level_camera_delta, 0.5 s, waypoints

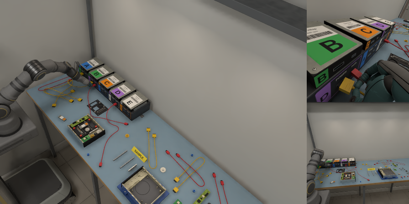R -331 1170 1264, 19 86 47, 83 11 -55, 0, tips 14 33 91, 16 45 92, 6 38 53. Base. Camera 1203, 7 72 70, 99 -10 0

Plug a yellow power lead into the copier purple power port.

R496499501496524504500t502506497i501494497m500500501 B500500500
